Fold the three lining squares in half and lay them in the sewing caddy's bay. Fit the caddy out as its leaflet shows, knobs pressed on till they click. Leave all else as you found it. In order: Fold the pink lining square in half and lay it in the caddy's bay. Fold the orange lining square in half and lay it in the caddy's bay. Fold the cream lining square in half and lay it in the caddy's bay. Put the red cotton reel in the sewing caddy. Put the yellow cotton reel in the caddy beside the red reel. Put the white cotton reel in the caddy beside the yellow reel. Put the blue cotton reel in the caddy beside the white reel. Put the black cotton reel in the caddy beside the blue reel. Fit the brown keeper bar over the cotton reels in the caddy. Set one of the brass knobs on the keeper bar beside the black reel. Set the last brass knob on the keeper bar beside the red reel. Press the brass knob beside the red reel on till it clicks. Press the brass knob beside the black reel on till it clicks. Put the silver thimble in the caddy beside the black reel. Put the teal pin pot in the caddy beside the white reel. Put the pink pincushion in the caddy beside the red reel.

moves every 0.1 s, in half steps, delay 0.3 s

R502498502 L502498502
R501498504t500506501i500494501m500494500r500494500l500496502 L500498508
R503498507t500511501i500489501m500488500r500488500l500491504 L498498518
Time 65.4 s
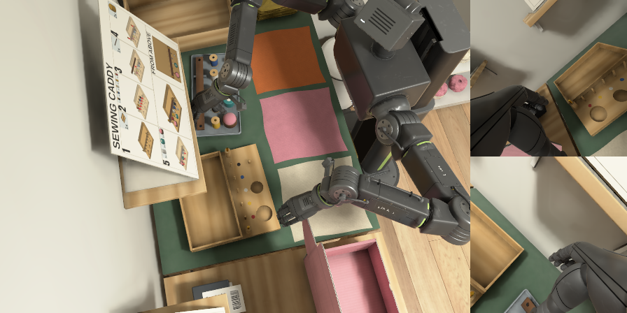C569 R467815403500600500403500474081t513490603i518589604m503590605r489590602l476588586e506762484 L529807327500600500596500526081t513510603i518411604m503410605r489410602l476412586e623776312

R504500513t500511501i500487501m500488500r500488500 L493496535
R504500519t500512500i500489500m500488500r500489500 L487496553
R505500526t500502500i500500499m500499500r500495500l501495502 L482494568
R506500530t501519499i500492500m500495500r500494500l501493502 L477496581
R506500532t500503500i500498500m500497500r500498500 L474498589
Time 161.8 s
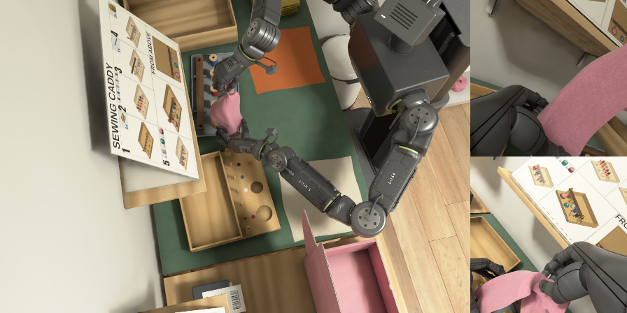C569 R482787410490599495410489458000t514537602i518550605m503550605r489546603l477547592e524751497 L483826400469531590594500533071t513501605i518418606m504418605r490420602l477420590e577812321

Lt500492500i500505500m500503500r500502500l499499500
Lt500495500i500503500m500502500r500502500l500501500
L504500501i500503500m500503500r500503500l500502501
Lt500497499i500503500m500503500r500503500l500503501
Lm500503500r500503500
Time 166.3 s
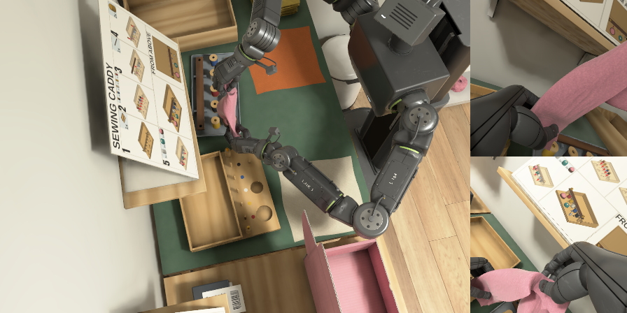C569 R482788410490599495410489458000t514537602i518550605m503550605r489546603l477547592e524752497 L485825398468535588594500534000t514464602i518452604m504452604r490455602l477454592e579809319

R502504500 L511476466477496493500
R502506498500500502500 L511478466475496495500
R500506498 L511478466475496493500
R501506496 L509480465475496493500
R501506496 L509482465475496493500
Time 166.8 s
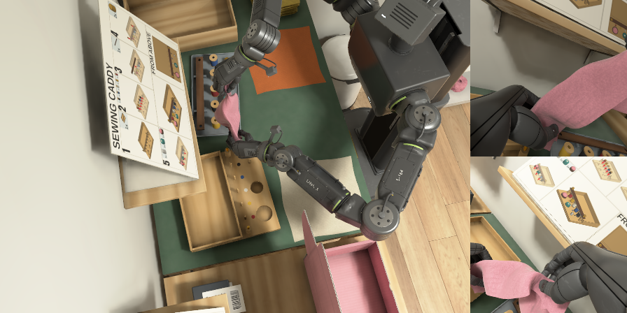C569 R482789409490599495410489458000t514537602i518550605m503550605r489546603l477547592e524751496 L487821391467550580593502537000t514464602i518452604m504452604r490455602l477454592e581796317

R501508496 L509484467475496495500
R501508496500498502500 L509486465475494495500
R499510496 L507488465477492493500
R499512494497496504500 L505488464477492493500e507468504
R498514489 L503490464477492493500
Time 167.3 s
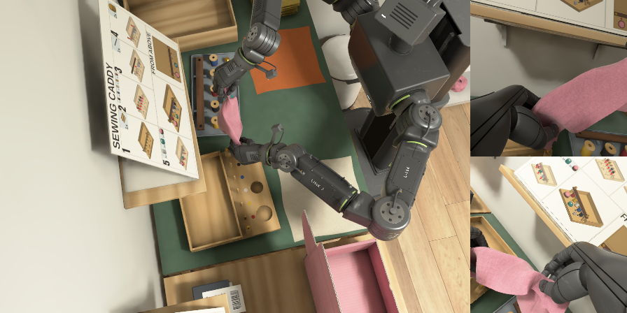C569 R482790408489599495410488458000t514537602i518550605m503550605r489546603l477547592e523752495 L489818383467565569592505539000t514464602i518452604m504452604r490455602l477454592e585787316

R497516485497496504500 L501490464477490493500
R493518482 L499490463476490495500
R494522478497496504500 L497490463476490495500
R493524476 L495492462476492495500t500496499
R491524476497496504500 L495490462477490493500
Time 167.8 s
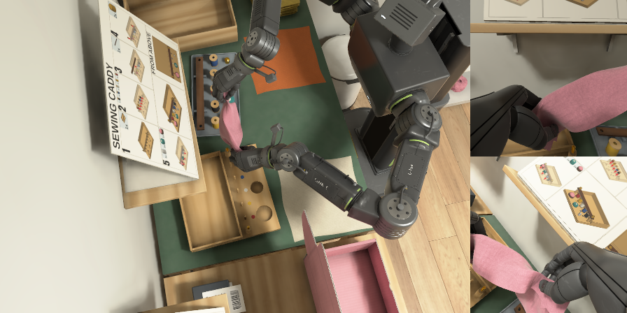C569 R481793406487599494411486456000t514537602i518550605m503550605r489546603l477547592e522754494 L489817374466577555590508544000t514464602i518452604m504452604r490455602l477454592e586782316

R489526473497496504500 L493492462477490493500
R489526471 L491492462477490493500t500495499m500502500r500501500
R489528471499496504500 L491494462477490493500i500504499
R488530471499496504500 L491496462477490493500
R488530471497496505500 L489496461476490495500t500495498m500503499l500501500
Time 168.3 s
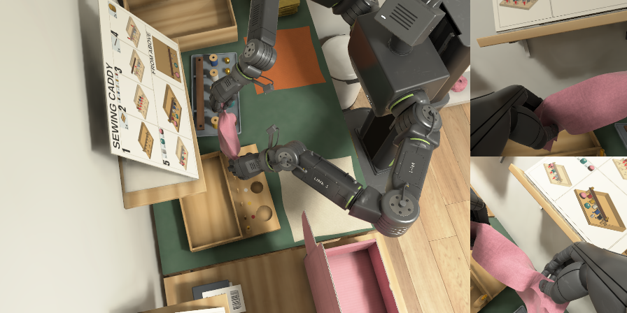C569 R479799400486599492413484454000t514537602i518550605m503550605r489546603l477547592e520757489 L487816365467586539587512548000t514464602i518451604m504452604r490455602l477454592e586779317

R488530471 L489496461476490495500i499505498r500501500e485484511
R488530471497496504500 L489500463477488493500e483482513
R486530469497494504500 L487502463479488494500l500501500e481484514
R484532466497494505500 L486504460479486494500
R482534466497494505500 L484508460479486494500
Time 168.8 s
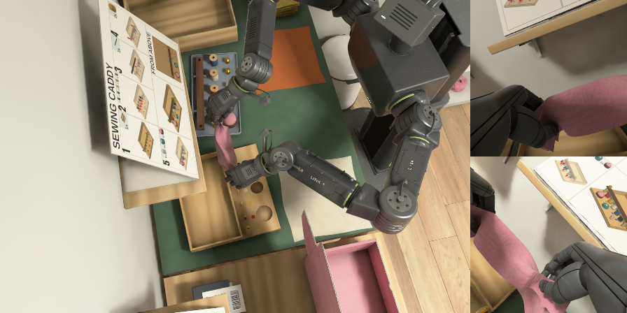C569 R476805393483598491414481452000t514537602i518550605m503550605r489546603l477547592e518760483 L485816356469592522584516552000t514464602i517451605m504453605r490456602l477454592e584776319

R481536463497494505500 L484512460479486494500
R481538463497494504500 L482514460479486494500
R479538461497494505500 L479518461479486494500
R478540459495494505500 L477520461479486494500
R476540456 L477522461479486494500
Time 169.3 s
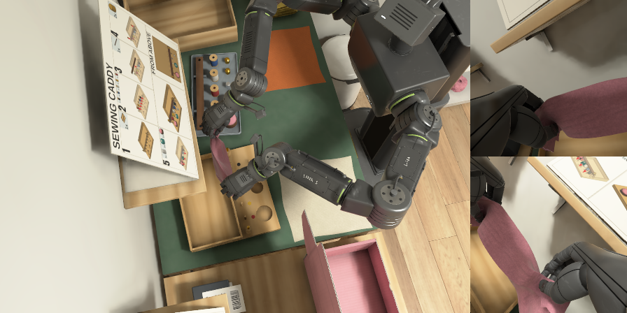C569 R471813385481597488417478448000t514537602i518550605m503550605r489546603l477547592e516765477 L481818347472596505579520557000t514464602i517451605m504453605r490457602l477455592e580774322

R476542458495494503500 L478522459481486494500
R477538461497496504500 L477522463481488494500
R480534465497496505500 L480520467483490494500
R485526473 L485516474487492495500
R490520480 L489512484490494498500e478500516
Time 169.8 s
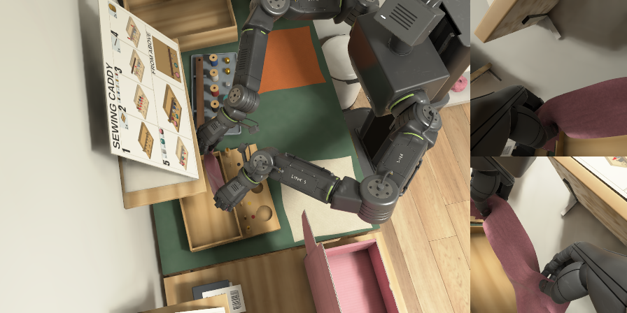C569 R466821376479597485420475446000t514537602i518550605m503550605r489546603l477547592e514773468 L476823337477597489575525562000t514464602i517451605m504453605r490457602l477455592e573775326

R494510489500498502500 L494506491494496499500
hold
hold
hold
hold
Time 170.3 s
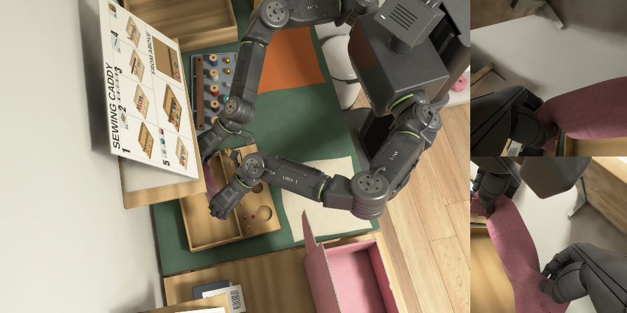C569 R463826371478596485421473445000t514537602i518550605m503550605r489546603l477547592e514777463 L474826333479596482573527563000t514464602i517451605m504453605r490457602l477455592e570775328

hold
R498500502 L500500502
R494502501498500502500 L496502501
R488506500 L488508500498498502500
R484510499497500504500 L482512498
R480512496497500504500 L478516498497498504500
R476516495497500505500 L474518497
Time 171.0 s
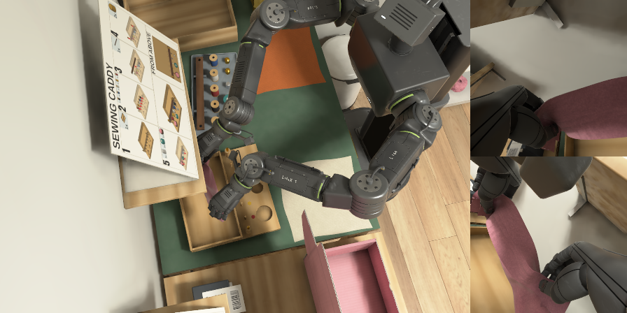C569 R462826371477596484421472445000t514537602i518550605m503550605r489546603l477547592e514778463 L473826333479596482573528563000t514464602i517451605m504453605r490457602l477455592e569775329

R475518495495500505500 L473520494497498505500
R472518496495500505500 L473520494
R472520496495500505500 L475524495497498504500
R473522494 L475524495497498504500
R473522494497500505500 L475524495497500504500
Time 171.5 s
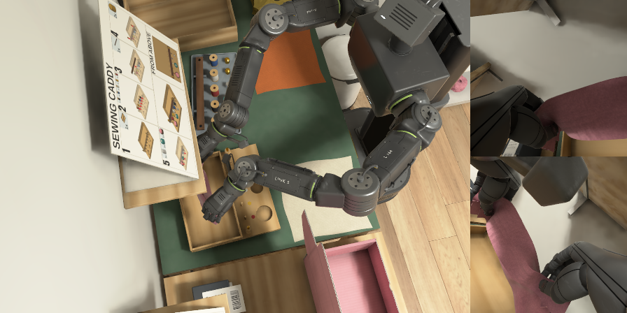C569 R457830370474595482422468446000t514537602i518550605m503550605r489546603l477547592e514782460 L467830331477595480571530564000t514464602i517451605m504453605r490457602l477455592e565779331

R473524494 L473524492497500504500
R473524494497500504500 L473526492
R473526492497502504500e506550471 L473526494
R471526494497502504500e509556475 L473526494498500502500
R473528494497502504500e510556469 L475526495
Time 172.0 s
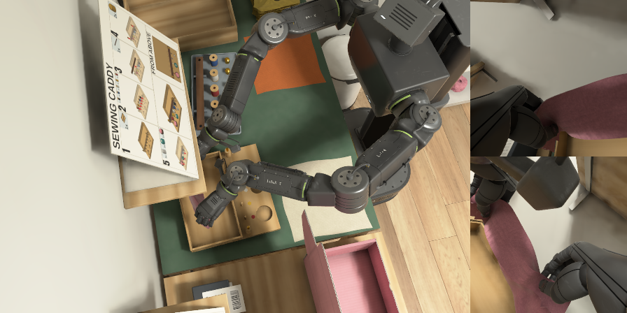C569 R450835368472594480423465446000t514537602i518550605m503550605r489546603l477547592e514788456 L461836330476595478570533563000t514464602i517451605m504453605r490457602l477455592e560783335

R478528498497502504500e509550475 L481528494
R486528499e511546478 L486528497
R496528501500502500500 L494526499502500500500
R504528503503502495500 L500526502505500497500
R511528504506502493500 L505526503507502493500
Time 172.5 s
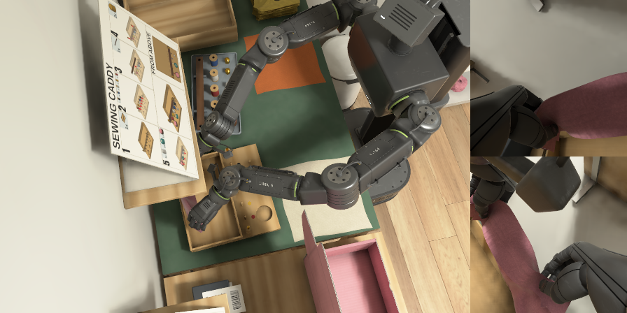C569 R445841366470593479423463447000t514537602i518550605m503550605r489546603l477547592e516798452 L456842328475594477570533563000t514464602i517451605m504453605r490457602l477455592e556789338

R517528506506502489500e508524489 L511526504508502491500e495508505
R521526508508502489500e504522491 L513524505508502489500
R523526509508502489500e504520493 L515522505508502489500
R523524509508502489500e507516497 L515520505508502489500
R523522509506502489500 L517520506508502489500
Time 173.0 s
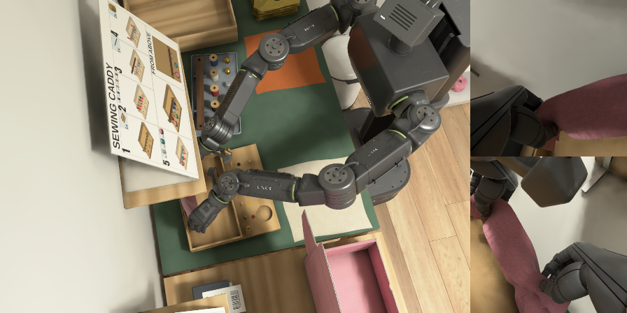C569 R446847366475595483421469447000t514537602i518550605m503550605r489546603l477547592e517802450 L457848328480596482572527564000t514464602i517451605m504453605r490457602l477455592e555791339

R523520509507504487500 L517518506508502491500
R523520509507504487500 L519518506508502491500
R523518509509504487500 L519516506508500491500
R523516509508502489500 L521514506508500489500
R521514508506502489500 L521512506508500491500
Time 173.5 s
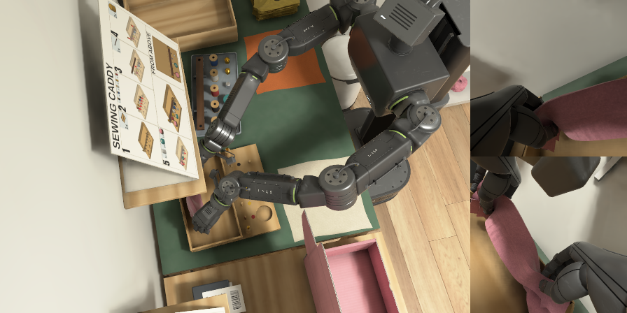C569 R451852368483598488417479448000t514537602i518550605m503550605r489546603l477547592e517804449 L460853329486598488574518564000t514464602i517451605m504453605r490457602l477455592e556792338

R519512508506502491500 L519510508506502491500
R515508507506502493500 L515506507505502495500
R511504506503502495500 L511502504503502495500
R509502506
hold
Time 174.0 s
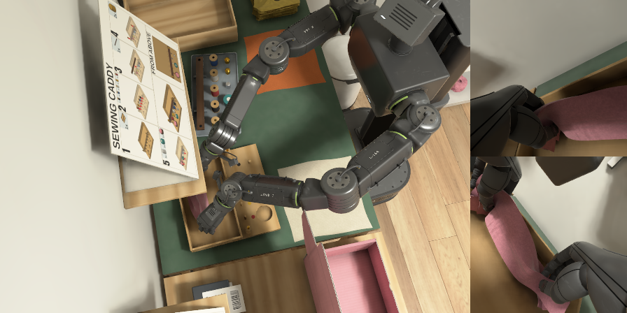C569 R454856369490599493415488448000t514537602i518550605m503550605r489546603l477547592e518805448 L463856330492599493576510564000t514464602i517451605m504453605r490457602l477455592e557792336

L504498503
hold
hold
L502498502
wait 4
R507498506 L505498503
R509498506 L509498504
R513498507502500498500 L513498505502500500500
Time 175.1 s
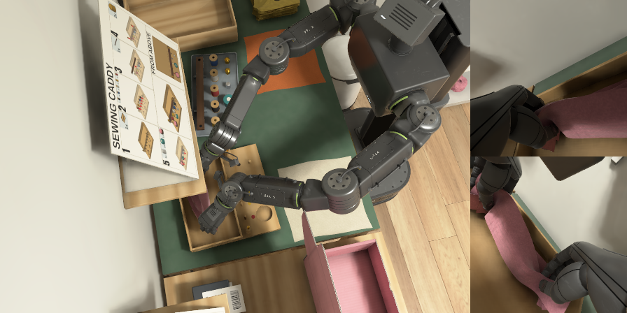C569 R455856369491599494415489449000t514537602i518550605m503550605r489546603l477547592e518805448 L464856330494600494576509564000t514464602i517451605m504453605r490457602l477455592e557792336

R517498507503500496500 L517498506
R519496508503500495500e497506504 L519498506502500498500
R519496508503500495500e497508504 L519498506503500496500
R515498507503500495500 L515498505
R511498504 L511498506503500496500
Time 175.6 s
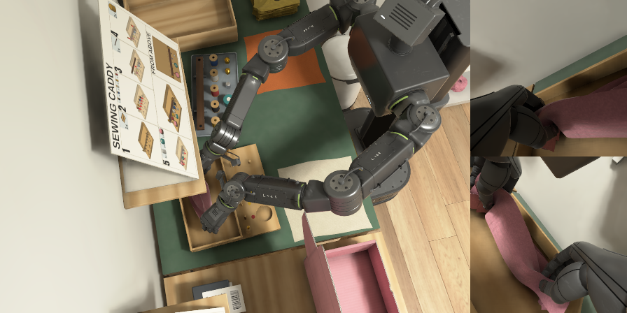C569 R457856370493600495415491448000t514537602i518550605m503550605r489546603l477547592e517804450 L467856331494600495576508564000t514464602i517451605m504453605r490457602l477455592e559791334

R507500504503500496500
R504504503 L502502502502500498500
R500508502502500498500 L498506502
R498512502 L496512501502500498500
R496514501500500498500 L494514501
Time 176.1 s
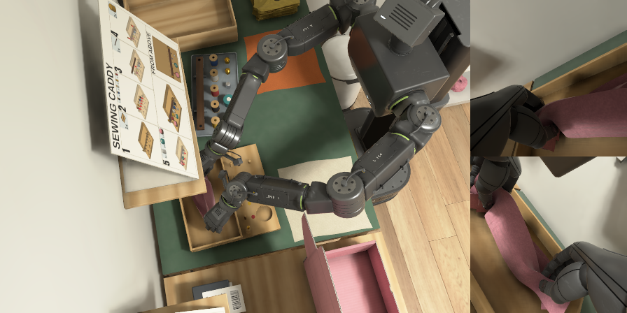C569 R459856370496600497415495448000t514537602i518550605m503550605r489546603l477547592e517805450 L468856331496600497576505564000t514464602i517451605m504453605r490457602l477455592e560791333

R495514503500500498500 L494514501
R495512503 L494512499
R496508501i499495499 L494510499
Rt500501499i499497499m500499499r500502500l500502500 Lt500499500i500503500m500499500r499497500l500497500
Rt499493501i500501500m500502500r500506500l500506500 Lt499506501i501498500m500495500r499492500l499494500
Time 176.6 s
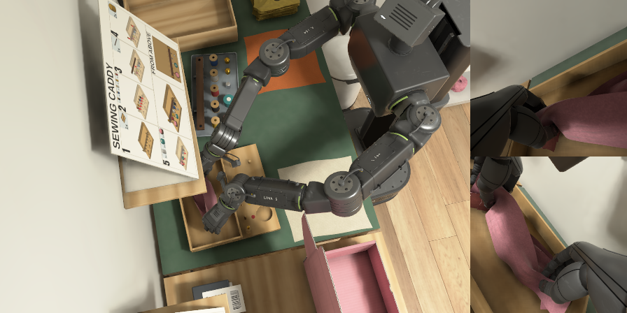C569 R458859370497600498415497448000t514537602i518550605m503550605r489546603l477547592e519807447 L467859331497600498576504564000t514464602i517451605m504454604r490457602l477455592e559793334

Rt499488502i500504500m500505500r500509500l500508500 Lt499511502i501495501m500492501r500489500l500492500
Rt499487502i500505501l500507500 Lt499512502i500494501m500493501l500493500
Li500495500l500493500
Rt500496500 Lt500504501i500498500l500496500
Rt500499500 Lt500501500
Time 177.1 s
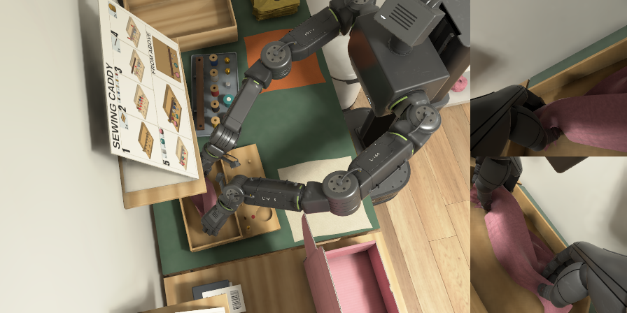C569 R457860369497600498415497448013t513528604i517553605m503553605r489554603l477555592e520807446 L466860331497600498576504564013t513473604i518447606m504447605r490447602l477448592e558794335

Rt500498500i500503500m500503500r500503500l500503500 Lt500501500i500498500m500498500r500498500l501497500
Rt500497500 Lt500502500i500497500m500497500r500497500l500496500
Ll500497500
Lt500502500
Rt500497500i500503500m500503500r500503499l500503500 Lt500502500i500499500m500499500r500498500l500499500
Rm500503500l500504500 Lt500504500i500497500m500497500r500496500l500497500
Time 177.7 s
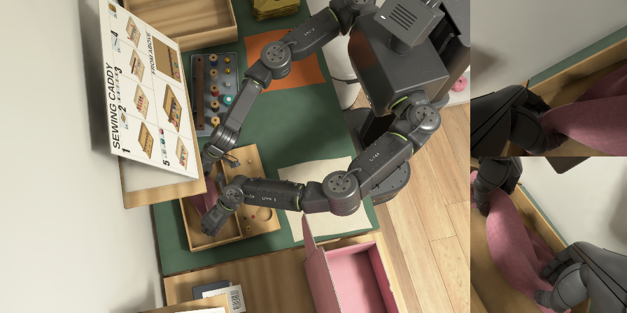C569 R457860369497600498415496448022t512522604i517557605m503557605r489557603l477559592e520807446 L466860331497600498576504564022t512478605i518443605m503443606r490443602l477441592e558794335

Rr500503500 Lr500497500
hold
hold
hold
hold
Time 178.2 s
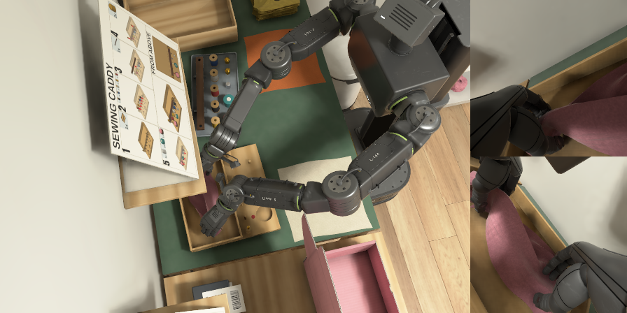C569 R457860369497600498415496448029t512519604i517560605m503560605r489561602l476563592e520807446 L466860331497600498576504564030t512482605i518439605m503440606r490439602l477438592e558794335

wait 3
L504494503500498500500t500504500i500496500m500495500r500495500l500495500
L504490503498496500500t500510500i500490500m500490500r500490500l500490500
L504484503498494502500t500513500i500487500m500487500r500487500l500487499
L503480505498492502500
L503472507497490504500
L503468507495488503500
L502464509495488503500e494478511
L504462509495490503500
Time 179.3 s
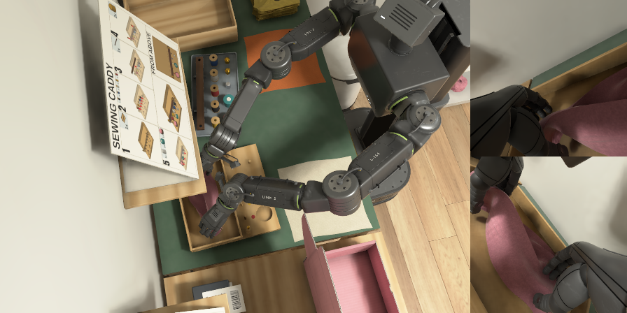C569 R457860369497600498415496448029t512519604i517560605m503560605r489561602l476563592e520807446 L467858331496600497574505567055t512494605i518427606m503427606r490426603l476424591e558793335

L506460511495490505500
L510460512493492505500
L510462512493492505500
L510466512495494505500
L508472512495494503500
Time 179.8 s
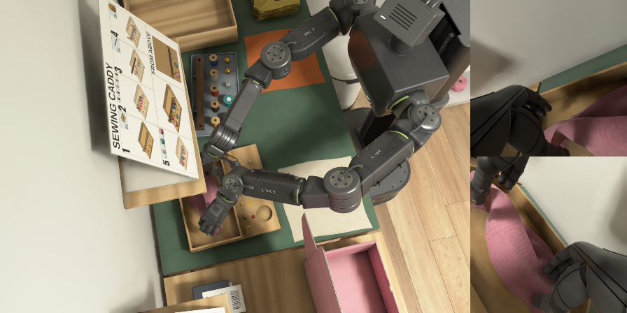C569 R457860370497600498415496448029t512519604i517560605m503560605r489561602l476563592e520807446 L467850332494600493568509573057t512496605i518426605m503426606r490425602l476424591e558788336

L506478509
L503486507
L501492504
hold
hold
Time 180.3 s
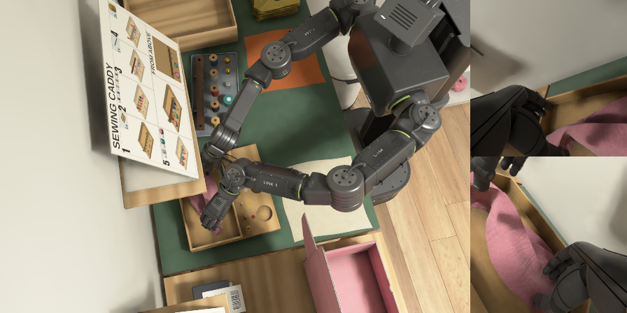C569 R457860369497600498415496448029t512519604i517560605m503560605r489561602l476563592e520807446 L468845334491599490565514575057t512496605i518426605m503426606r490425602l476424591e559785336

hold
R503500505
R503504505
R503506505
R504506503
hold
R504504503t500499501
